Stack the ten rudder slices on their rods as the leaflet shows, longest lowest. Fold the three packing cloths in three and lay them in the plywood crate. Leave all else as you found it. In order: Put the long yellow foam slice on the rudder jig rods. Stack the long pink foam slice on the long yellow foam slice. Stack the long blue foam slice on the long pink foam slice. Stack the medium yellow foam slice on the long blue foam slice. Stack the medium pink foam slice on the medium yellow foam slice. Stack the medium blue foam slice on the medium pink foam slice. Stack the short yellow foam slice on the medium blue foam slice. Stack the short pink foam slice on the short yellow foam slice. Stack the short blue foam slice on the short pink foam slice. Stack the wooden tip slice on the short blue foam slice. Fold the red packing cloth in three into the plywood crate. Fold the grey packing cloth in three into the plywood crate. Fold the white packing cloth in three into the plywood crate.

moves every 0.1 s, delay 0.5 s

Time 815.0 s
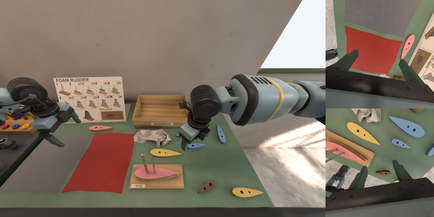C543 R529604310499600500581501558067e604540293 L399603318500600500500500600110e359541252 E500543

R510503512500519500500
R510504511500518500500
R510504511500518500500
R509504511500518500500
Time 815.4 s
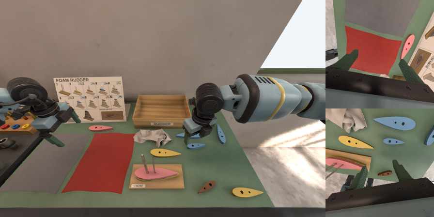C543 R534605314500600500594500534067e607540291 L399603318500600500500500600110e359541252 E500543

R508504511500518500500
R508505511500518499500
R508505511501518499500e501499499
R507505511501519500500e501499499
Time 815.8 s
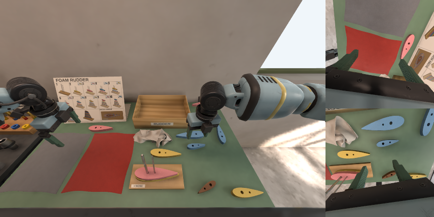C543 R538606319500600500600500507067e609541290 L399603318500600500500500600110e359541252 E500543

R507504512500519500500
R507505511500518500500
R506504511500518500500
R505505510500518500500
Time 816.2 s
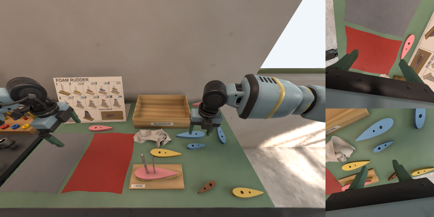C543 R542608324500600500598500480067e610542290 L399603318500600500500500600110e359541252 E500543

R505506510500518500500
R505506511500518500500
R505505511500518500500
R504505511500518500500e497499502
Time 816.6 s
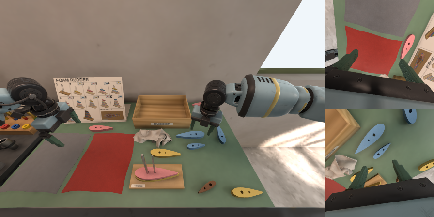C543 R545610329500600500589500453067e610543290 L399603318500600500500500600110e359541252 E500543

R504506510500518500500
R505506511501518500500
R505507511500519500500
R505508511500519500500
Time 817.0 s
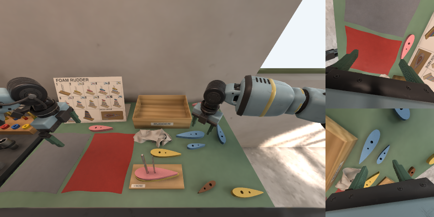C543 R547613333500600500572500431067e609545290 L399603318500600500500500600110e359541252 E500543

R505509510500518500500
R504512510500518500500
R503515511500518500500
R502523510500516499500
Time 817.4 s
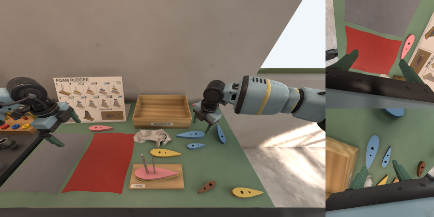C543 R549615338500600500551500414067e608546291 L399603318500600500500500600110e359541252 E500543

R500528509501512499500e491511505
R499526506501508500500e493510504
R499518504500505500500e495508502
R500509501500502500500
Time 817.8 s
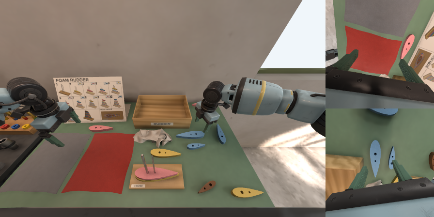C543 R551620343499600500525500403067e607549292 L399603318500600500500500600110e359541252 E500543

hold
R500500500
hold
R500501500
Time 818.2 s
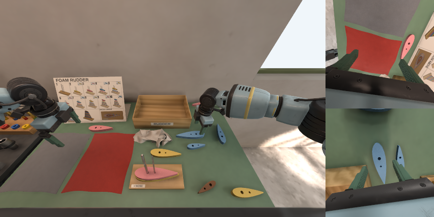C543 R551630346500600500509500400067e603554294 L399603318500600500500500600110e359541252 E500543

R501503500
R503506500
R505512500500501500500
R506516500
R504520500500501500500
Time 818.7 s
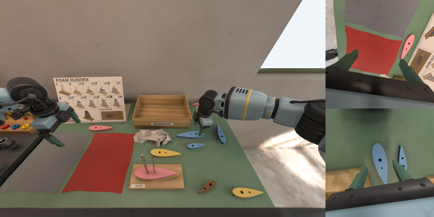C543 R551632346500600500508500400067e603554294 L399603318500600500500500600110e359541252 E500543

R502520501
R500520500
R500517500
R500513500
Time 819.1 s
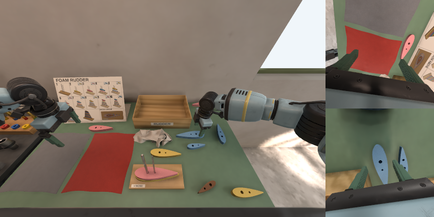C543 R553636346500600500507500400067e603557293 L399603318500600500500500600110e359541252 E500543

R500508501
hold
R500501499
hold
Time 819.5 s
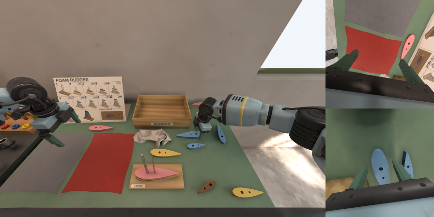C543 R554644346500600500507500400067e602561294 L399603318500600500500500600110e359541252 E500543

hold
R500500500500500500474
hold
hold
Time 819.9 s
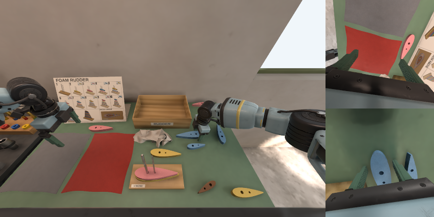C543 R554647346500600500507500400067e601562294 L399603318500600500500500600110e359541252 E500543

hold
hold
hold
R501492500e501492501
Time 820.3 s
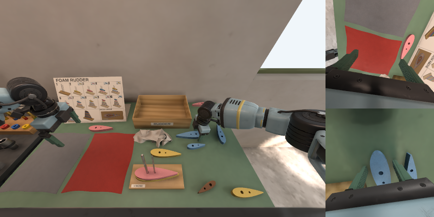C543 R554647346500600500507500400055e601562294 L399603318500600500500500600110e359541252 E500543

R501482500
R500469498500498500500
R500461493500495500500
R500457488500490500500
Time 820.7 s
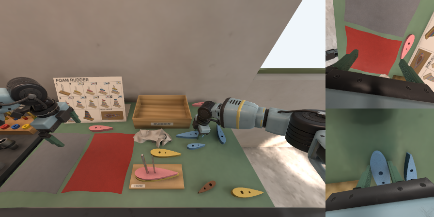C543 R554647346500600500507500400041e601562294 L399603318500600500500500600110e359541252 E500543

R500459482499485500500e516477492
R499466481499483500500e513480492
R498474483500482500500e510485493
R496479486500482500500
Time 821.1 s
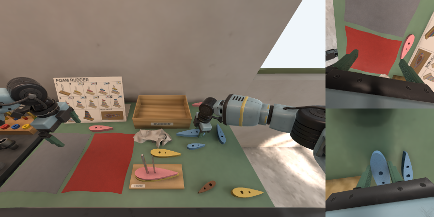C543 R554638345500600500509500400041e605556293 L399603318500600500500500600110e359541252 E500543

R496483487499482500500
R495483489499482500500
R495485490500482500500
R495486490500482500500
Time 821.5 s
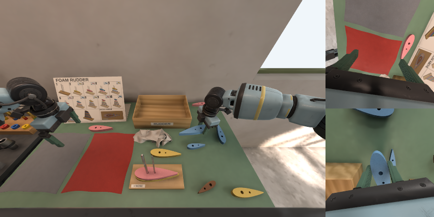C543 R553621338500600500530500405041e611547289 L399603318500600500500500600110e359540252 E500543

R495486491500482500500
R495487491500482500500
R495487491499482500500e499491500
R494487491499482500500
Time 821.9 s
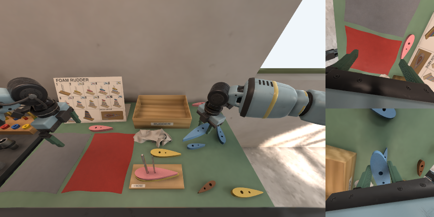C543 R551614333500600500555500416041e613544288 L399603318500600500500500600110e359541252 E500543

R494488491500482500500
R494488492500482500500
R495488492500483500500
R494488491500483500500
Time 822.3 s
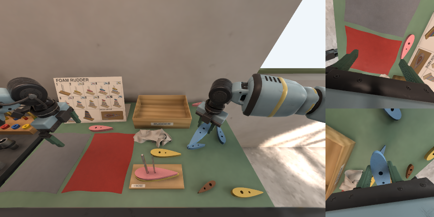C543 R549608329500600501575500434041e613541287 L399603318500600500500500600110e359541252 E500543

R494489491500482500500
R494489491499482500500
R494490491499482500500
R493490491500482500500e499493500
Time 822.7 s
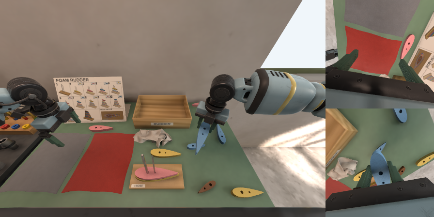C543 R547602325500600500590500457041e613539287 L399603318500600500500500600110e359541252 E500543

R493490491500482500500e499492500
R493491491500482500500
R492492491500482500500
R492492491500483500500
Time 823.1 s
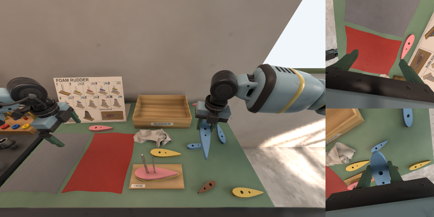C543 R544598321500600500598500482041e613538287 L399603318500600500500500600110e359541252 E500543

R492492491499483500500
R492492491499482500500
R492493490500482500500
R492494490500482501500
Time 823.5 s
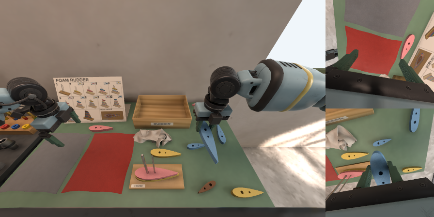C543 R541593317500600500600500509041e612535288 L399603318500600500500500600110e359541252 E500543

R491494490500482501500e495495502
R491495490500482500500e494495503
R491495490500482500500e494496503
R491496491500482500500
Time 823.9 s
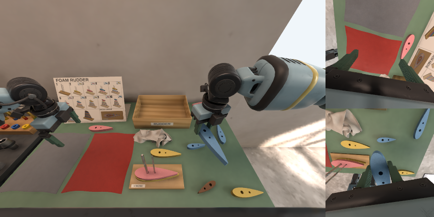C543 R538590314500600500594500535041e610534289 L399603318500600500500500600110e359541252 E500543

R490495491500482500500
R490497490500483500500
R490497490500483500500
R490497490500482500500
